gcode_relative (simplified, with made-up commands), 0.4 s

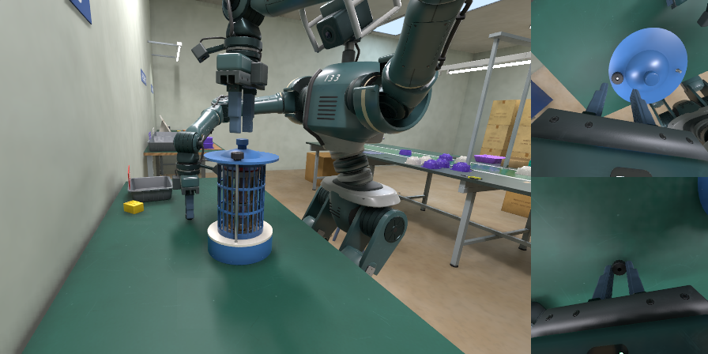R 504 -49 27, 0 0 -100, -1 100 0, 23. L 418 207 297, 0 0 -100, -69 -73 -1, 40. Base. Camera 554 698 320, -35 -91 -24, -94 35 4

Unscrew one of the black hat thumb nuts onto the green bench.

T1 G91 G1 X0.1 Y-0.3 Z-6.6 A0.0 B0.0 C0.0 S0.0
